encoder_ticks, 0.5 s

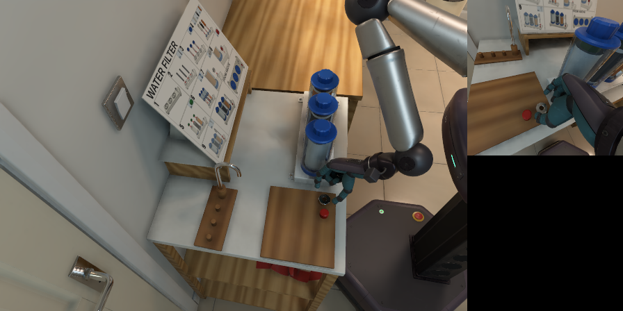R joints 26 79 41 138 22 -84 4, 394 99 65, 30 36 -88, 77 -64 0, 30, tips 15 16 124, 15 78 126, 6 43 75, -10 40 66, -22 39 59. Torso joints 800. Base. Camera 484 546 868, 19 -54 -82, -98 -20 -9
2339,2948,2518,3623,2303,1091,2089,30,15,16,124,15,78,126,6,43,75,-10,40,66,-22,39,59,800,0,0,2048

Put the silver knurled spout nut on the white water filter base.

2337,2953,2513,3619,2298,1093,2090,30,15,15,124,15,78,126,6,44,75,-10,40,67,-21,39,59,800,0,0,2048
